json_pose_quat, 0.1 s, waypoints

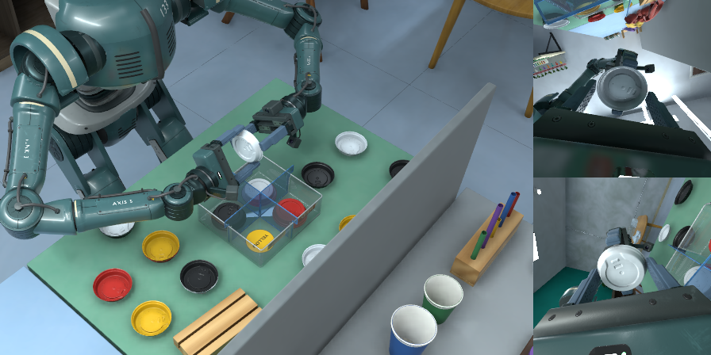R 430 -11 988, 0 100 0, 50 -1 -87, 82. L 428 5 989, 0 -100 0, 87 0 50, 88. Base. Camera 1116 -802 2072, -41 52 -75, 76 65 3
{"right": {"position": [0.430, -0.011, 0.988], "rotation": [0.682, -0.685, -0.180, -0.183], "gripper": 0.082}, "left": {"position": [0.428, 0.005, 0.989], "rotation": [0.611, 0.612, 0.353, -0.356], "gripper": 0.088}, "base": [0.000, 0.000, 0.000]}

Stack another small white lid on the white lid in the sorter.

{"right": {"position": [0.430, -0.011, 0.987], "rotation": [0.678, -0.688, -0.182, -0.182], "gripper": 0.080}, "left": {"gripper": 0.094}}
